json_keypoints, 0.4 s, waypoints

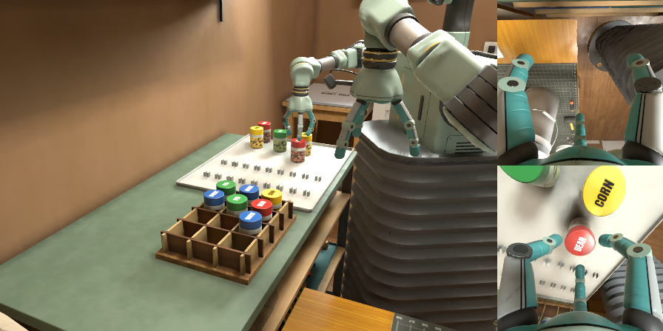R 294 -485 115, 0 0 -100, -79 61 0, 64, tips 0 -39 147, 34 21 146, -35 20 147. L 303 255 328, 0 0 -100, 0 -100 0, 142, tips 0 82 147, 71 -41 147, -71 -41 147. Base. Camera 601 1011 594, -7 -93 -37, -100 8 0
{"right": {"points": [294.3, -485.0, 235.1, 327.6, -510.4, 115.1, 261.0, -459.5, 115.1], "thumb": [0.0, -39.5, 146.7], "index": [34.5, 20.5, 146.2], "middle": [-34.8, 20.0, 146.8]}, "left": {"points": [303.5, 255.0, 447.7, 303.2, 173.8, 327.8, 303.3, 335.9, 327.7], "thumb": [0.0, 82.0, 146.6], "index": [71.1, -41.1, 146.5], "middle": [-71.1, -41.0, 146.5]}, "base": [0.0, 0.0, 0.000]}

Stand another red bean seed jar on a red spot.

{"right": {"points": [293.9, -485.1, 203.5, 323.1, -507.3, 83.5, 264.9, -462.8, 83.5], "thumb": [0.0, -34.5, 146.7], "index": [30.2, 17.4, 146.3], "middle": [-29.8, 17.0, 146.8]}, "left": {"points": [303.4, 254.8, 447.8, 303.3, 173.5, 327.9, 303.3, 335.6, 327.6]}}
